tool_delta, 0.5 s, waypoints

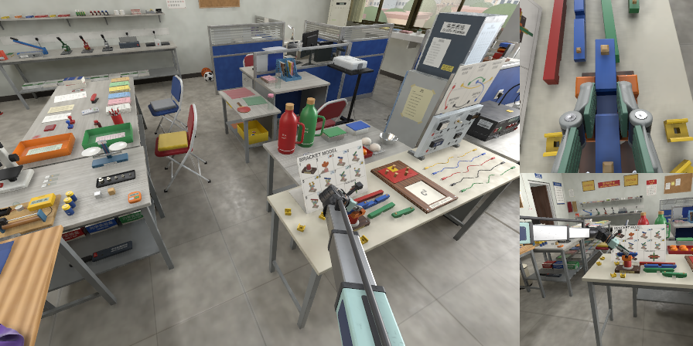R 447 792 737, 72 61 33, 41 0 -91, 19. Base. Camera 926, 0 63 78, 100 0 0

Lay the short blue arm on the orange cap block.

R498500501500500500513 B500500500
